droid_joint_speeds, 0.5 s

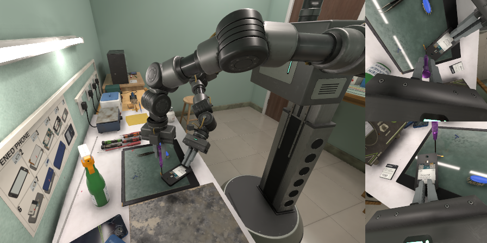R joints 62 6 -107 88 -8 -45 -91, 537 125 30, 57 54 -63, 68 -73 0, 8. L joints 98 6 -130 62 -58 24 -144, 641 161 120, 0 0 -100, -91 40 0, 15. Torso joints 741. Camera 636 651 521, -14 -87 -48, -99 16 0

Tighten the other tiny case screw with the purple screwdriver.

[0.00, 0.00, 0.00, 0.00, 0.00, 0.00, 0.00, 0.92, -0.18, 0.06, 0.50, -0.22, -0.42, -0.30, 1.82, 1.00, 0.000]
